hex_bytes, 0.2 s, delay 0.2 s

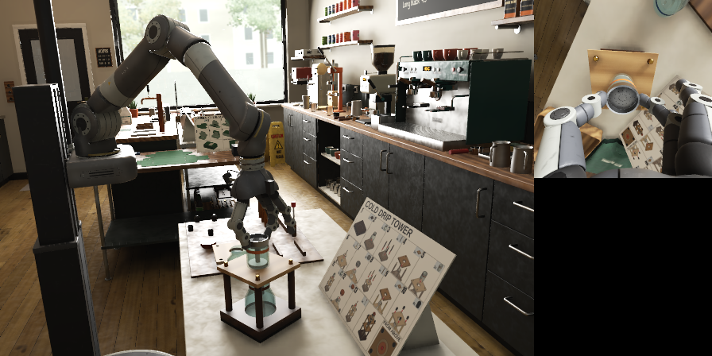R -42 414 1052, 1 100 2, 71 -2 71, 48, tips 0 -37 175, 30 95 176, 0 34 178, -30 94 176. Base. Camera 1427, -1 25 97, 100 4 0

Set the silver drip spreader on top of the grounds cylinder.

8007FB7FB800800800A8980077A81A8008008008008C2835800800800800800800
